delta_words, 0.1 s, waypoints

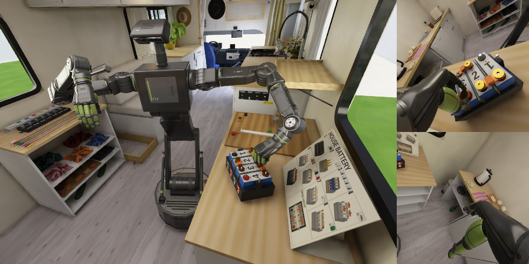R -446 344 658, -1 100 0, 32 0 -95, 96, tips 15 -12 123, 21 106 124, 4 106 125, -13 107 122, -28 104 102. L 247 592 602, 0 100 1, 99 0 15, 9, tips 12 -30 124, 18 -64 126, 6 -45 69, -10 -41 62, -22 -40 56. Base. Camera 726, -4 56 83, 100 7 0

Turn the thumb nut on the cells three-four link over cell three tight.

R near 1 tipaway 0t500500500 L right 0 tipnear 1 close 9t497483496i502515496m500500499l500500500 B500500500
